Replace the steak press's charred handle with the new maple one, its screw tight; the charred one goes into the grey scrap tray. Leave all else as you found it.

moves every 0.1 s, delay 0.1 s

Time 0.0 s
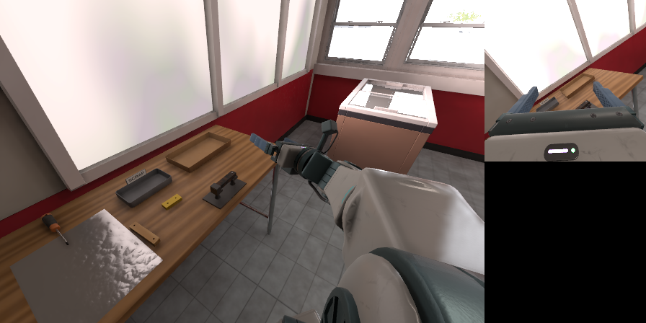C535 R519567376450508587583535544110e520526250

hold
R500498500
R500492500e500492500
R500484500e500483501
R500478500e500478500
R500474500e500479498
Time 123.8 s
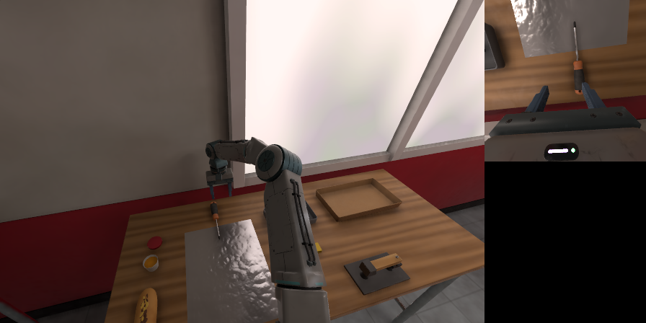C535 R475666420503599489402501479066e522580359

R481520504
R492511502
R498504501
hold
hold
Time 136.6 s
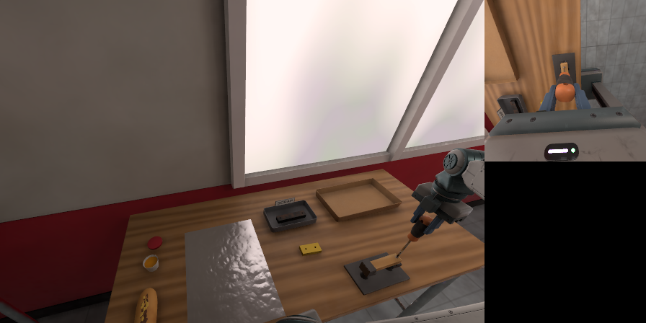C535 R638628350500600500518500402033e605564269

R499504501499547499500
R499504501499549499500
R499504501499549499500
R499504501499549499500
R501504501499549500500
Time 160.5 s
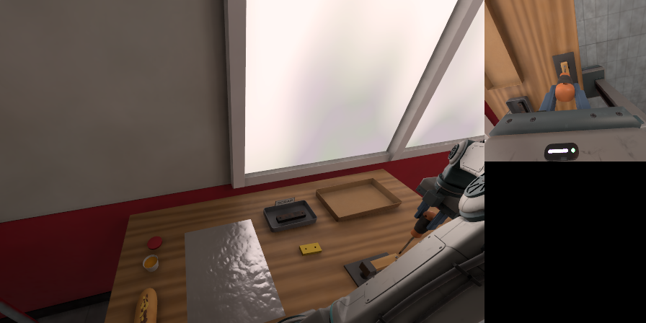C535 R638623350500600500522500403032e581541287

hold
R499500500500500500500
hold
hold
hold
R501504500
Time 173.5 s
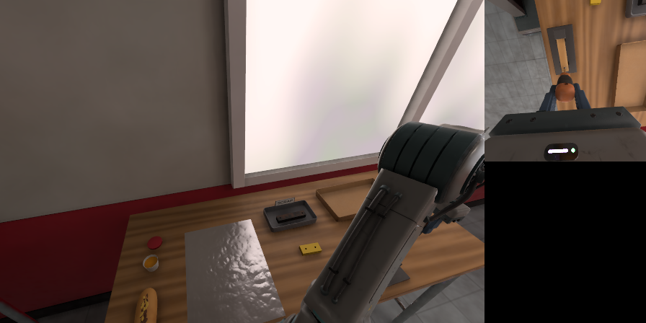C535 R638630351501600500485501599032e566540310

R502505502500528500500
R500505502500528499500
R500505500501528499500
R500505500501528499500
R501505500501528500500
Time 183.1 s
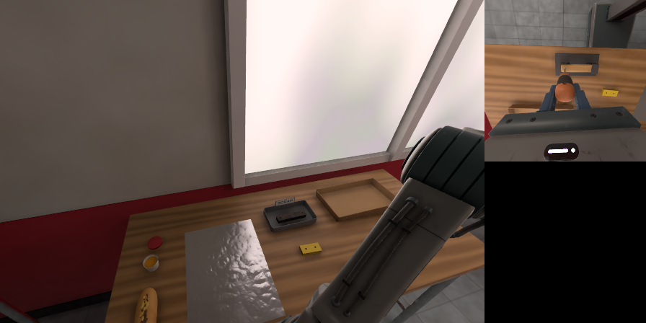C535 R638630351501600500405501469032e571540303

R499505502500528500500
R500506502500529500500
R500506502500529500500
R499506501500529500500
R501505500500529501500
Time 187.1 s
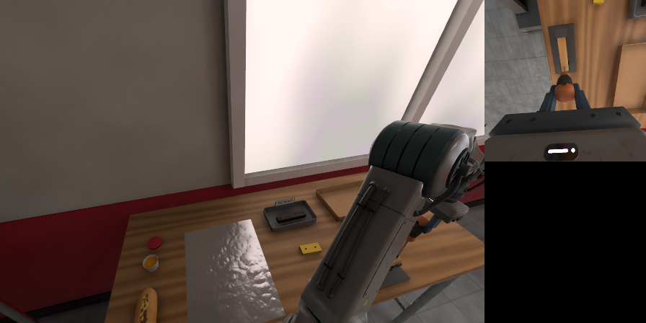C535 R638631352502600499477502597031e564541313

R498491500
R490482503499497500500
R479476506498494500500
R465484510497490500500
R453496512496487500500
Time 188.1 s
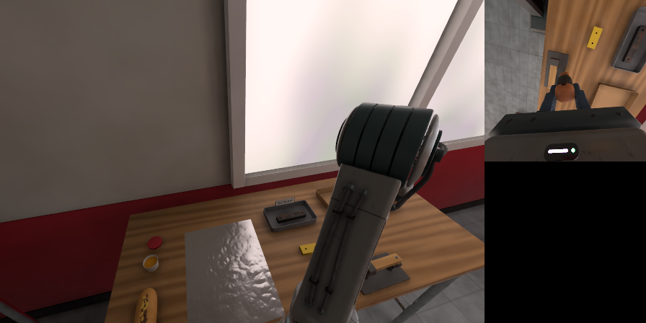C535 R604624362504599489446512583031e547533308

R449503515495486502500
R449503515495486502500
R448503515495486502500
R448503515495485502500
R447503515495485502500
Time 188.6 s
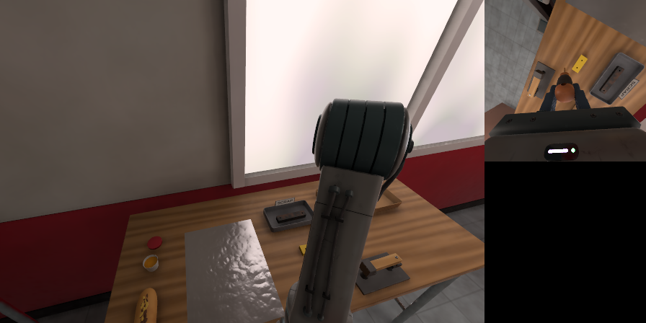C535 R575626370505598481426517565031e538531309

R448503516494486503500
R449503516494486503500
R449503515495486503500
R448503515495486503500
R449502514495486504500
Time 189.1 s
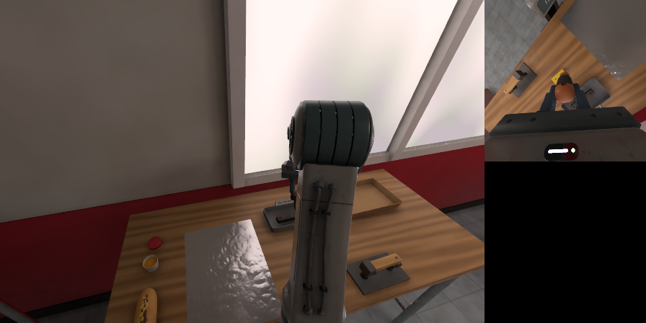C535 R547628378507596473410518541031e531533315

R449503517494487504500
R448503517494487504500
R447503515495486504500
R449503515495486505500
R449503514495487505500
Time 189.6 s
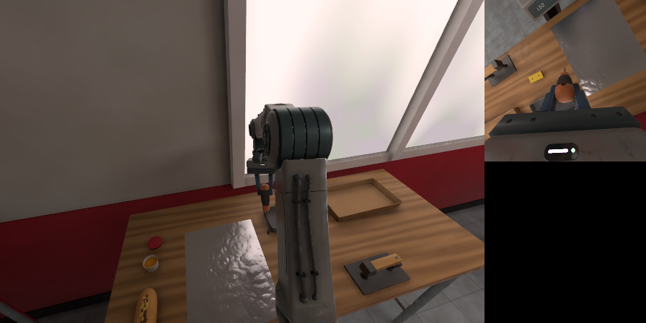C535 R519629386509593465402515514031e523540325

R449504516494487505500
R448503517494487505500
R447503516494487505500
R448504514495487505500
R453514513496489505500
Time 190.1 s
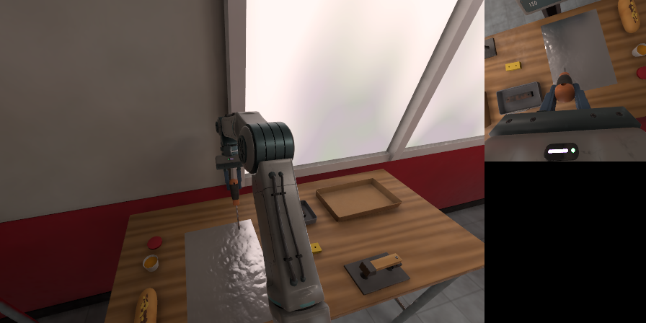C535 R490631395510590457401506488031e512552339

R459526513496492504500
R468538510498496502500
R477546509501499501500
R485543516505500501500
R490537525510500502500
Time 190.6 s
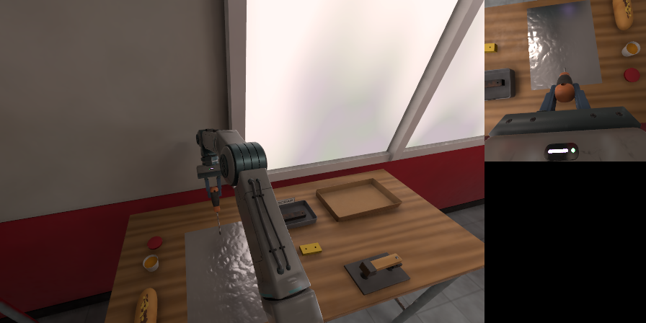C535 R472649401510589455402500479031e501570350

R492533530514500503500
R494531530516500504500
R495534529516500504500
R495536526515500503500
R495538522512499502500
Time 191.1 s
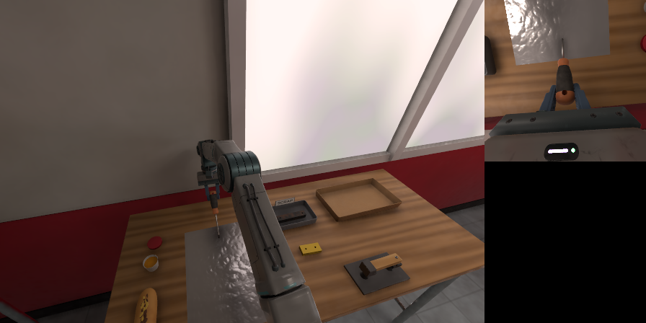C535 R468667417505597477402500479032e499579354

R497538517510499502500
R499536513507500502500
R500530508505500501500
R501523504504500501500
R500516502
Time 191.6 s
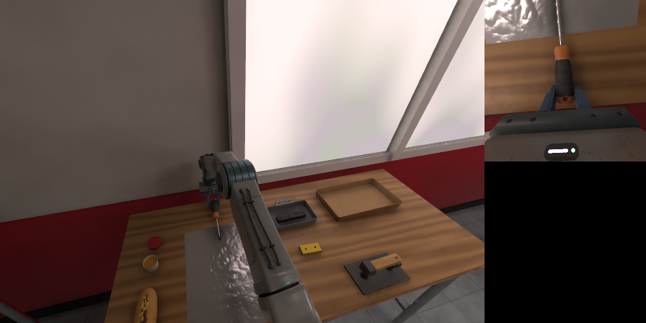C535 R467685424503599490402500478032e497588357

R500508502
hold
hold
hold
R500501500
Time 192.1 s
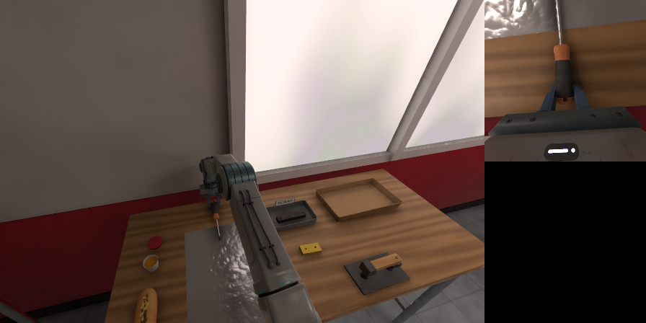C535 R467688424502600491402500478031e497590358

R500503500
R500504500
hold
hold
hold
R500500499501500500524
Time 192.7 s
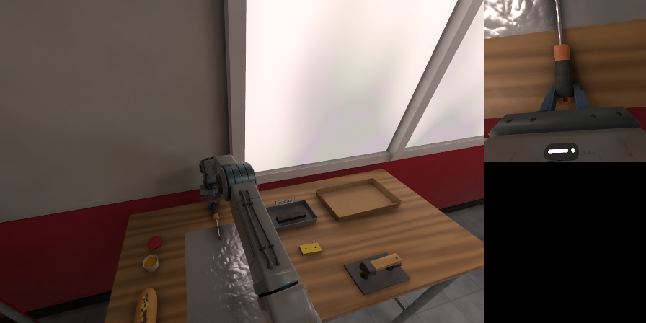C535 R467689424502600491402500478031e497591358

hold
R500500500
hold
R500495501
R500486501
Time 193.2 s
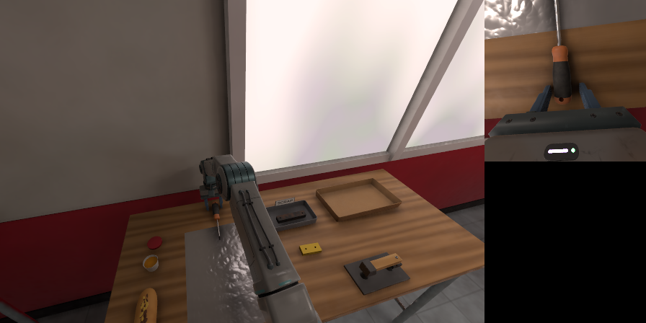C535 R467689424502600491402500478055e497590357

R501475499e506485497
R503465497
R505461492
R507462484499501500500
R509464478
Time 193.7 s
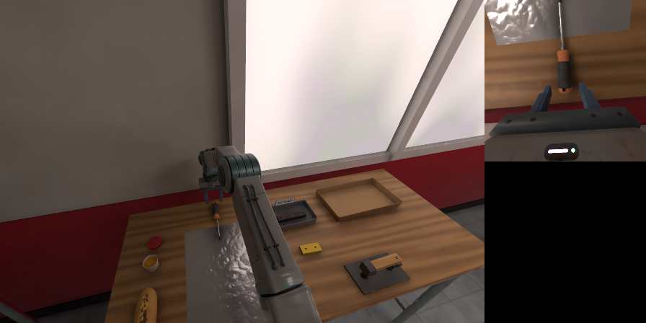C535 R468675423502600492402500478055e499580354

R510465476
R509469479
R506477484
R504486490
R502494495
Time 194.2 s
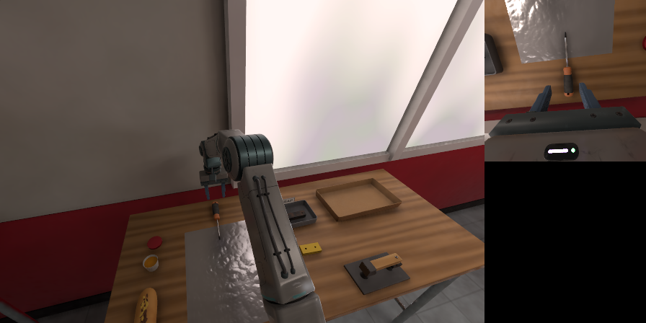C535 R472658412502600491402500479055e504562345

hold
hold
hold
hold
hold
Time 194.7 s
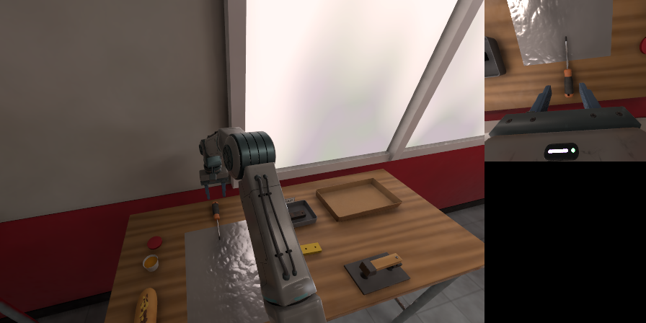C535 R472656411502600491402500479055e504560344

hold
hold
hold
hold
hold
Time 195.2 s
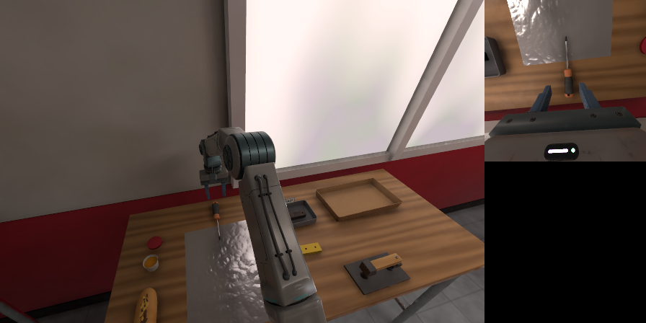C535 R472656411502600491402500479055e504560344

done
